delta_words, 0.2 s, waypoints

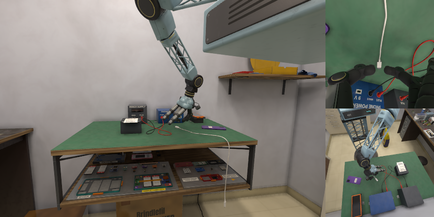R 121 204 950, -24 95 19, -79 -7 -61, 20, tips 0 -23 158, 30 125 157, 0 21 160, -30 125 157. Camera 1076, 0 12 99, 100 -1 0

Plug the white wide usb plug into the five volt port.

R left 4 down 1 away 10 tipaway 1 ccw 1 tipleft 1 open 1t500500500i500501500m500500500r500500500
